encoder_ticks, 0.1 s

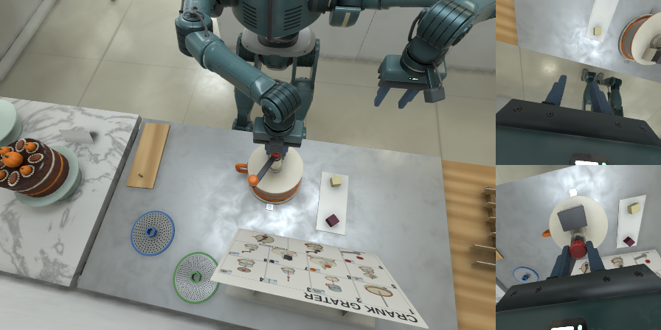R joints 104 -11 -95 44 -76 95 -128, 533 78 1021, 1 -1 -100, -5 100 -1, 30. L joints 129 63 -104 102 -68 107 41, 405 330 1110, 0 1 -100, 2 -100 -1, 44. Torso joints 355. Base. Camera 839 103 1648, -37 -14 -92, -19 98 -7
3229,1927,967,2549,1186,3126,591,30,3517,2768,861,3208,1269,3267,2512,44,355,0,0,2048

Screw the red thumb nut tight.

3229,1925,967,2546,1187,3126,602,0,3517,2768,861,3208,1269,3267,2512,44,355,0,0,2048
